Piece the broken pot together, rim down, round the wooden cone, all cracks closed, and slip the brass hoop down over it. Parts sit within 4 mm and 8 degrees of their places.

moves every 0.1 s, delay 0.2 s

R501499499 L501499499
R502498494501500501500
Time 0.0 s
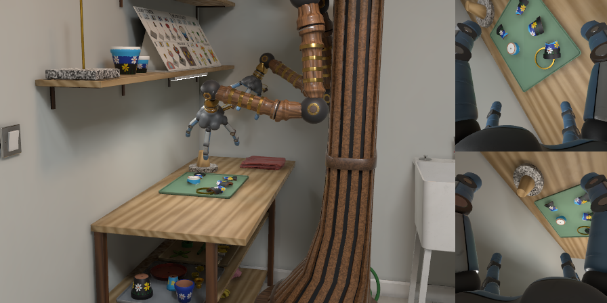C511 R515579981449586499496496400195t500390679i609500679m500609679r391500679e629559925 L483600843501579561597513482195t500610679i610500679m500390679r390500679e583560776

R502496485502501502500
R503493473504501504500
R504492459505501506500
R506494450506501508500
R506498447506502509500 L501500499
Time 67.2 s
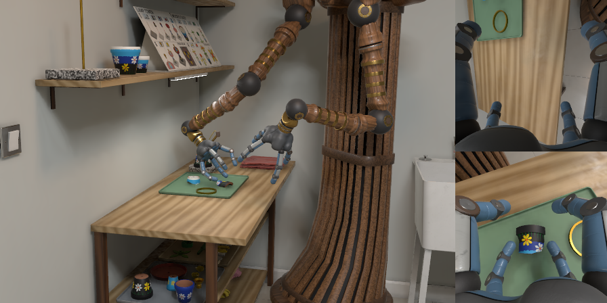C511 R497647893562566458422555470098t500441679i559500679m500559679r441500679e524542874 L537615799462579548587513548195t500610679i610500679m500390679r390500679e657575812

R501508501
hold
hold
hold
Rm498502501
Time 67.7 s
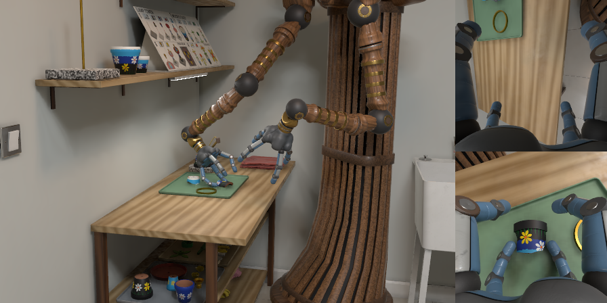C511 R496655894562567459422555471097t500441679i559500679m501558679r441500679e522543878 L537615799462579548587513548195t500610679i610500679m500390679r390500679e657575812

hold
Rt500504500i495500500m498497501r505500500
R500501501t500510500i490500500m499491500r510500500
Rt500512500i487500500m499487500r513500500
R500501502t500512500i487500500m499487500r513500500
R500501501t500505499i496500499m499496499r505500499
R500501501t500504499i494500498m499494498r507500498
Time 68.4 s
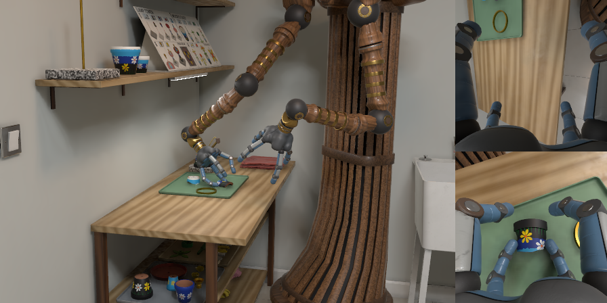C511 R496655894562567459421555471081t500450679i551500679m501551679r449500680e522543879 L537615799462579548587513548195t500610679i610500679m500390679r390500679e657575812

R500501501t500503499i494500498m499493497r508501497
R500501501t500503499
R500500501i497500499
R499500501
R499501501
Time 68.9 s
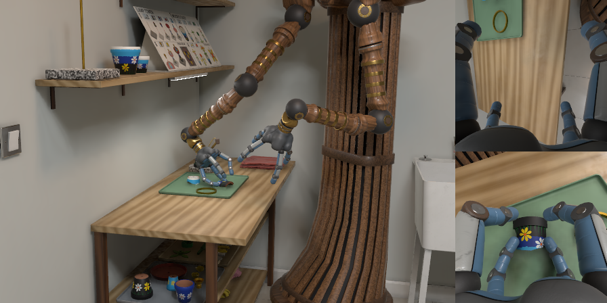C511 R496656894562567459422555471067t500458678i540500677m503545678r456497678e521544880 L537615799462579548587513548195t500610679i610500679m500390679r390500679e657575812

R500501502
R500501502
hold
R500500501
R500495501
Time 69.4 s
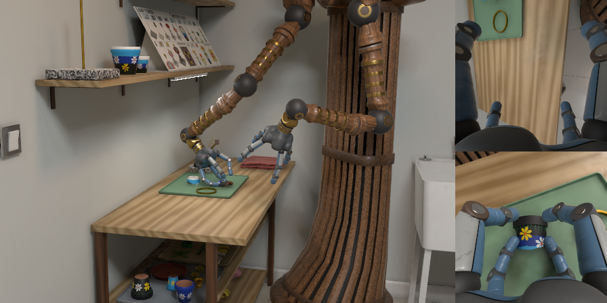C511 R495657895562567459422555471065t500459677i539500677m504544678r457496678e521544881 L537615799462579548587513548195t500610679i610500679m500390679r390500679e657575812

R501489501
R501480500
R501475500
R501477500e497489488
R501483500e492487491
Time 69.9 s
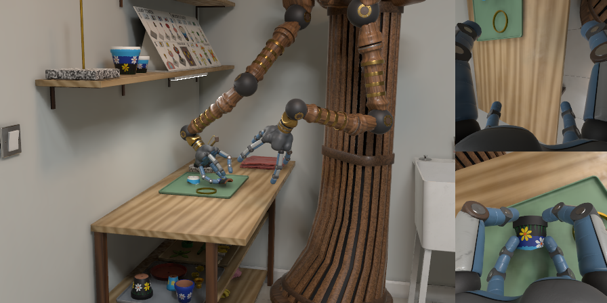C511 R495652895562567459421554471065t500459677i539500677m504544678r457496678e521543878 L537615800462579548587513548195t500610679i610500679m500390679r390500679e657575812

R501490500
R501497501
hold
hold
hold
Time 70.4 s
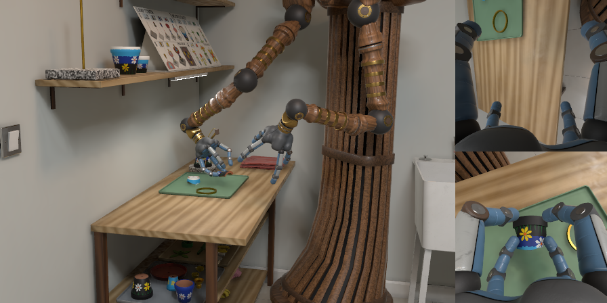C511 R495645895562567459421554471065t500459677i539500677m504544678r457496678e521538873 L537615799462579548587513548195t500610679i610500679m500390679r390500679e657575812

hold
hold
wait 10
R500497506500498505500
R500495513501497511500
R500492521501495517500
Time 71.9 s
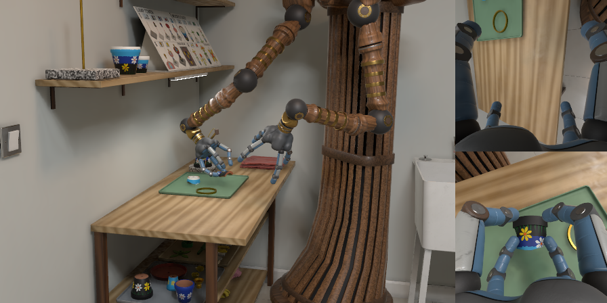C511 R495645895561568459421554471065t500459677i539500677m504544678r457496678e520538873 L537615799462579548587513548195t500610679i610500679m500390679r390500679e657575812

R499491528501493523500
R499490533502491526500e528501479
R499489536503489527500e529504482
R498489538503488527500e530509488
R498489540504487526500e529513495
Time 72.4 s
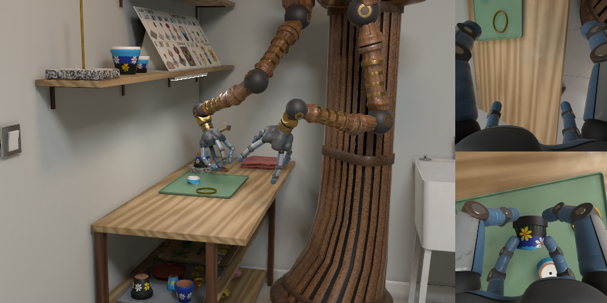C511 R493641910534588468410520460065t500459677i539500677m504544678r457496678e532538862 L537615799462579548587513548195t500610679i610500679m500390679r390500679e657575812

R498489542504485526500e527515501
R497489545505484525500
R497488548505484524500
R496487551505483523500
R496487554504481522500e513529533
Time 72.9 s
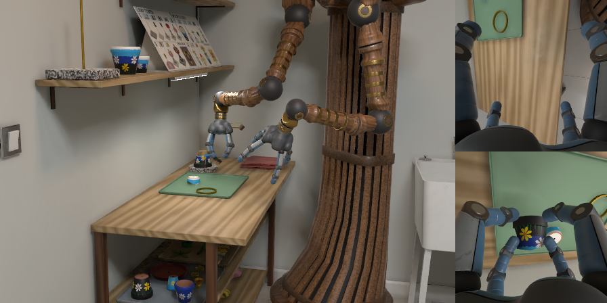C511 R490635933494598479426482436065t500459677i539500677m504544678r457496678e548546861 L537615799462579548587513548195t500610679i610500679m500390679r390500679e657575812

R495487557504479521500e509531543
R495487558503479518500e508532553
R495487557502480516500
R496490551501482512500
R496493543500485509500
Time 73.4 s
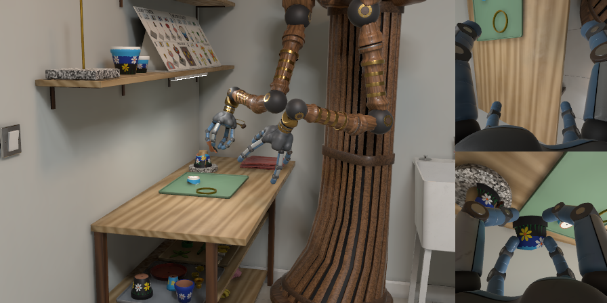C511 R486627960467592480462467413065t500459677i539500677m504544678r457496678e555563882 L537615799462579548587513548195t500610679i610500679m500390679r390500679e656575812

R497494539499486507500
R499496529499489505500
R501500518499494503500
R501502510499497502500
R500501509499498502500
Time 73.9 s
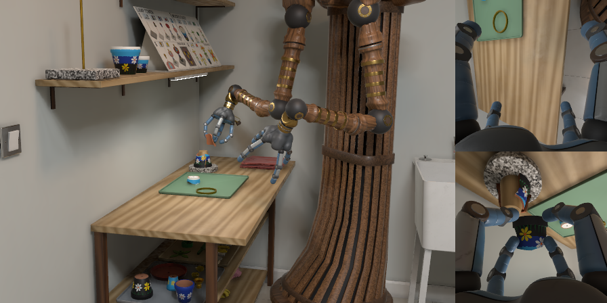C511 R482623984460586469497465407065t500459677i539500677m504544678r457496678e564575916 L537615800462579548587513548195t500610679i610500679m500390679r390500679e656575812

R500501509499497502500
R501501510499496502500
R501501511500497502500
R502501511499497501500e538500547
R501504511498496501500e541495558
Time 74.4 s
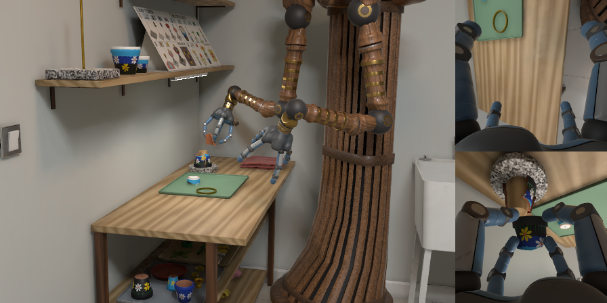C511 R482623989461585465504464407065t500459677i539500677m504544678r457496678e572577931 L537615800462579548587513548195t500610679i610500679m500390679r390500679e656575812

R501508515498495502500e529491555
R500510516498494502500e516490544
R499510516498494502500
R499513517498494502500
R499525522497492502500
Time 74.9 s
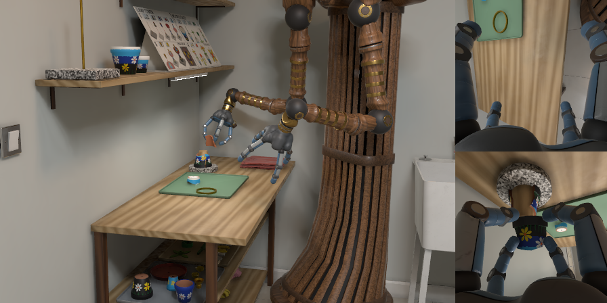C511 R481627995463584460513462409065t500459677i539500677m504544678r457496678e589574959 L537615800462579548587513548195t500610679i610500679m500390679r390500679e656576812

R499533526496490502500
R499527522497492502500
R500516514498496501500
R501507506
R502501501501500501500
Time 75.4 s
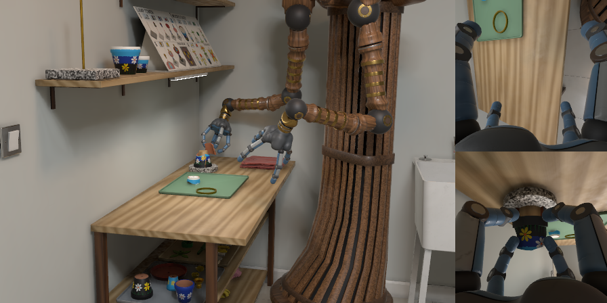C511 R480641999469579448530456415065t500459677i539500677m504544678r457496678e585564983 L537615800462579548587513548195t500610679i610500679m500390679r390500679e656576812

hold
hold
hold
hold
hold
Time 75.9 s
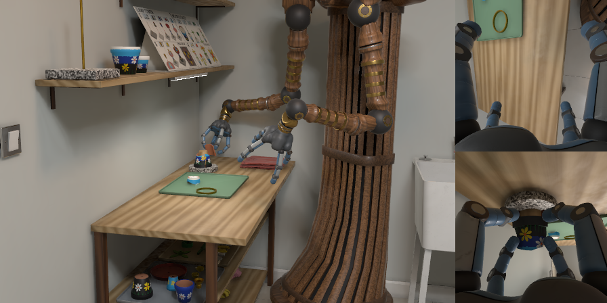C511 R480642999468579448530457415065t500459677i539500677m504544678r457496678e584563985 L537615800462579548587513548195t500610679i610500679m500390679r390500679e656576812

hold
hold
hold
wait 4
R500507497499500500500
R498515494498500501500e491500499
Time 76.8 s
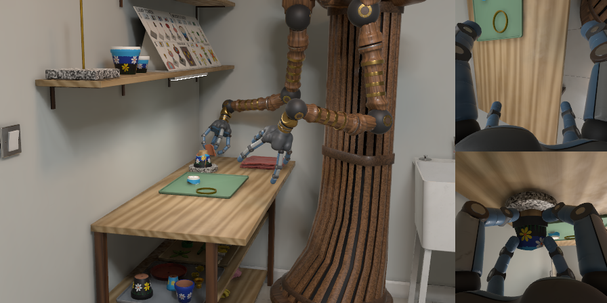C511 R480642999469579448530457415065t500459677i539500677m504544678r457496678e584563985 L537615800462579548587513548195t500610679i610500679m500390679r390500679e656576812

R497519492497500501500e489501498
R496519490497500501500e489501499
R495514490
R495508490
R496504491
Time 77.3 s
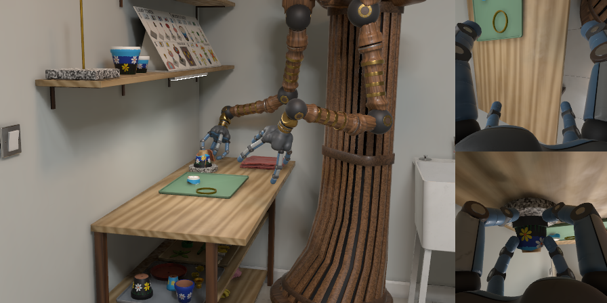C511 R478650999468577444531453417065t500459677i539500677m504544678r457496678e580563985 L537615800462579548587513548195t500610679i610500679m500390679r390500679e656576812

R498502493
R499500496
hold
hold
hold
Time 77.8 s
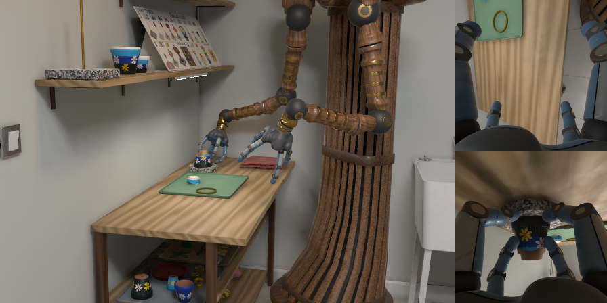C511 R475653999468577444531453417065t500459677i539500677m504544678r457497678e578564983 L537615800462579548587513548195t500610679i610500679m500390679r390500679e656576812

hold
hold
R502498499
hold
hold
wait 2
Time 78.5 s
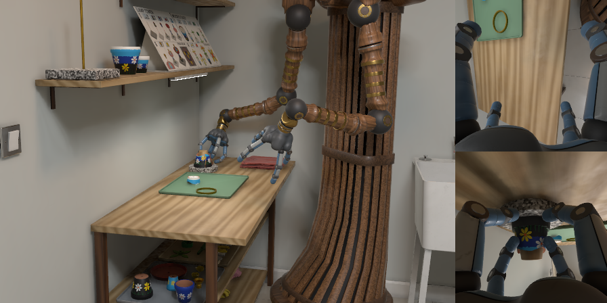C511 R475653999468577445531453417065t500459677i539500677m504544678r457497678e579564983 L537615800462579548587513548195t500610679i610500679m500390679r390500679e656576812

R502500501t500499500i501500500m496497499r503503499
R503501502t500493501i507500501m496503500r497503500
R503501502t500488502i514500502m496509501r490503501
R503501502t500488502i515500502m498511501r489502501
R502500501t500492500r490501500
Rm500505500r495500500
hold
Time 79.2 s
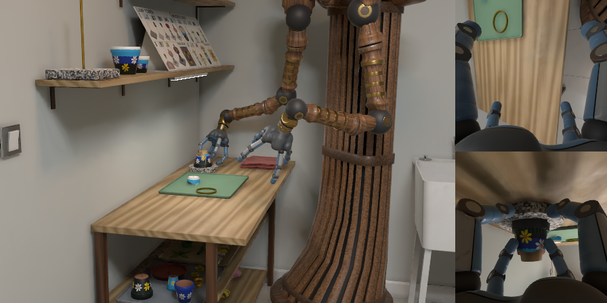C511 R476654999468577444531453417080t500450679i548500678m500549679r451499679e578564983 L537615800462579548587513548195t500610679i610500679m500390679r390500679e656576812

hold
R504493504t500497500i503500500m500503500r497500500
R507485509t500491500i509500500m500508500r491500500
R507472510501499501500t500486500i514500500m500514500r486500500
R505461506503497501500t500484500i517500500m500517500r483500500e512500499
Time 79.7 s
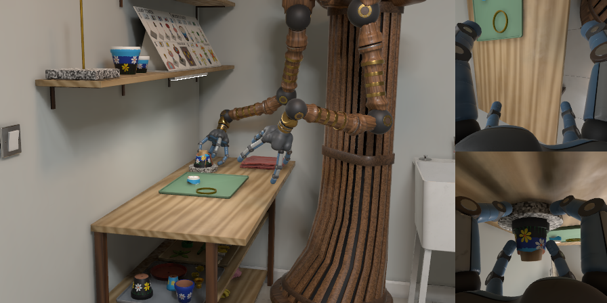C511 R477653999468577445531453417093t500444678i556500679m500556679r444500679e579564984 L537615800462579548587513548195t500610679i610500679m500390679r390500679e656576812

R498461495511490501500t500484500i517500500m500517500r483500500e509502495
R491469482520483501500
R487479476523479500500
R487487477522478499500
R487491478521477498500
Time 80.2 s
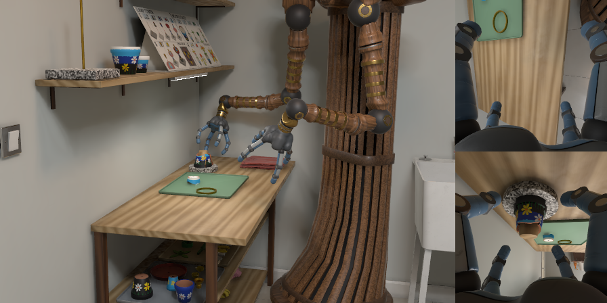C511 R477636999474585455544469416136t500422679i578500679m500577679r422500679e585565982 L537615800462579548587513548195t500610679i610500679m500390679r390500679e656575812

R488491479521476496500e484491515
R488493478520476494500
R489499478518478494500
R492513484513483495500
R496528491507490497500
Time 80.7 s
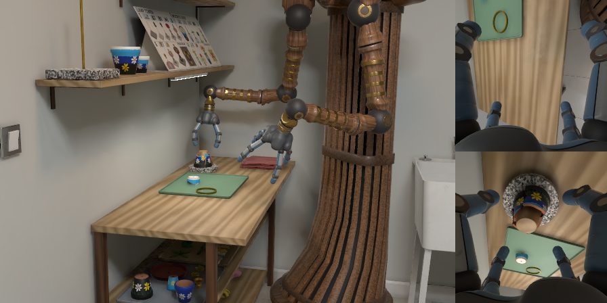C511 R470632992491598483574495433139t500420678i580500679m500579679r420500679e578560989 L537615800462579548587513548195t500610679i610500679m500390679r390500679e656575812

R499537496503496499500e490504492
R502538499501499500500e495507488
R502531499
R502521499
R502510500
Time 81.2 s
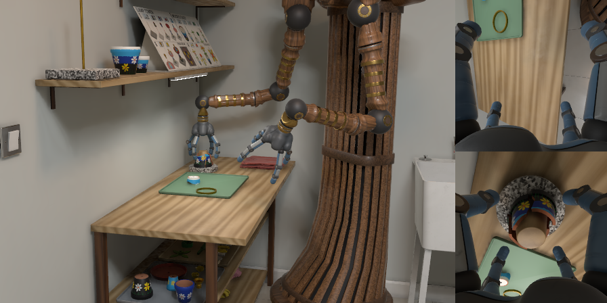C511 R467647987501600500588499452140t500420678i580500679m500579679r420500679e569559989 L537615800462579548587513548195t500610679i610500679m500390679r390500679e656575812

hold
hold
hold
R500501499t500504500i498500500m500497500r503500500
R500503499t500510500i492500500m500492500r508500500
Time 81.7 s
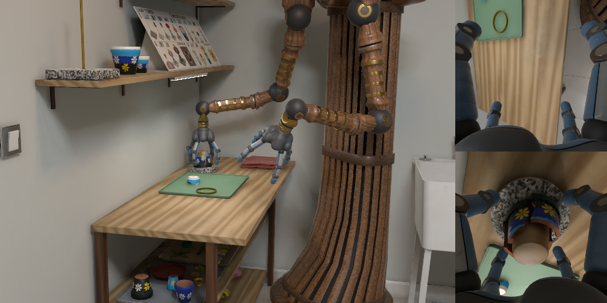C511 R467653987500600500587500451140t500420678i580500679m500579679r420500679e569560988 L537615800462579548587513548195t500610679i610500679m500390679r390500679e656575812

R501503499t500513500i488500500m500488500r512500500
R501502499t500512500i488500500m500488500r512500500
R501501499t500511500i488500500m500488500r512500500
Rt500510500i488500500m500489500r512500500
Rt500502500i495500500m500496500r504500500
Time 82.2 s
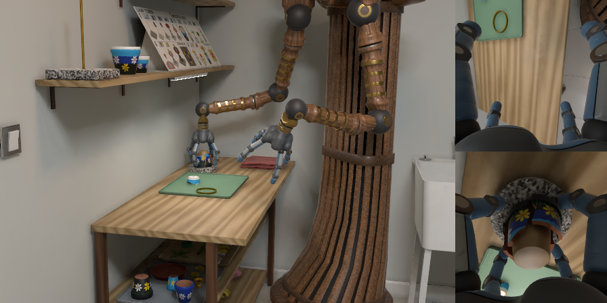C511 R467655987501600500587500451116t500433679i569500679m500569679r431500679e568560988 L537615800462579548587513548195t500610679i610500679m500390679r390500679e656575812

Rt500502500i494500499m500494499r506500499
Rt500510498i486500497m500485497r514500497
Ri486500497r515500497
Rt500510499i487500498m500488498r513500498
Rt500496501i504500501m500505501r496501501
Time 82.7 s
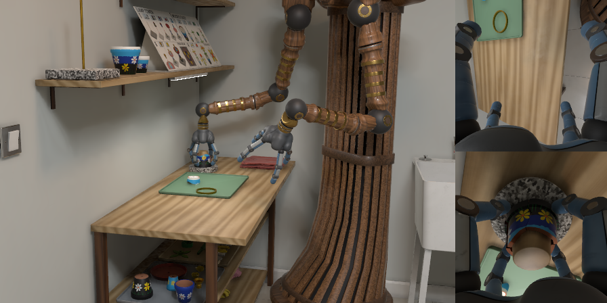C511 R467655987500600500587500451093t500443678i556500678m500556678r443500678e568560988 L537615800462579548587513548195t500610679i610500679m500390679r390500679e656575812

Rt500498501i501500501m500501501r499501501
R501500500t500503500i495500500m500495500r505500500
R501501500t500508499i488500498m500488498r511500498
R501501500t500509498i486500497m500486497r514500497
hold
R501501500
hold
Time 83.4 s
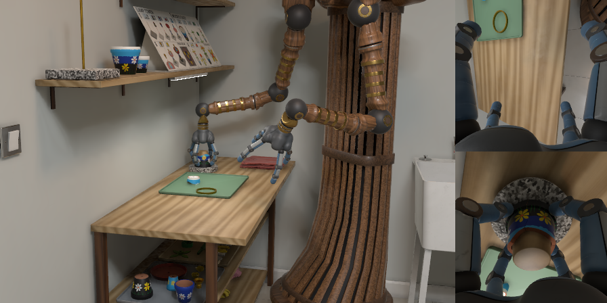C511 R467655987500600500587500451087t500447679i554500679m500553678r447500678e568560988 L537615800462579548587513548195t500610679i610500679m500390679r390500679e656575812

hold
R501501500500505501500
R501501500500510501500
R501501500500516500500m499487497
R501502500500521500500i487501497m498487497e500509485
R501501500501525500500
R501501499501526500500i487502497r512498497
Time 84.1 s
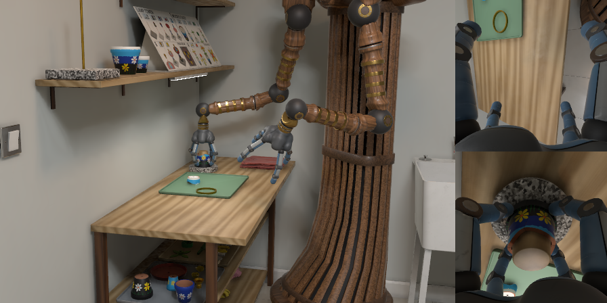C511 R467655987500600500580500439086t500447678i554499679m501553678r447501678e568561986 L537615800462579548587513548195t500610679i610500679m500390679r390500679e656575812

R501502499500525500500
R501501500500524500500e500507484
R501501500501519500500
R501502500501513500500
Rr512499497
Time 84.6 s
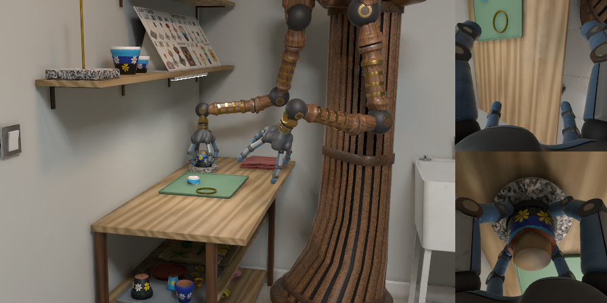C511 R467655987500600499548499412086t500447678i554500679m501553678r447500678e568565978 L537615800462579548587513548195t500610679i610500679m500390679r390500679e656575812

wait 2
Rt500504499i493501499m499493499r506499499
Rt500499500i499500500m500499500r500500501
Ri501500500m500501500r499500500
Rt500498500i501500500m500501500r498500500
R501501500500501501500t500498500i502500500m500502500r498500500
Rt500497500i502500500m500502500r497500500
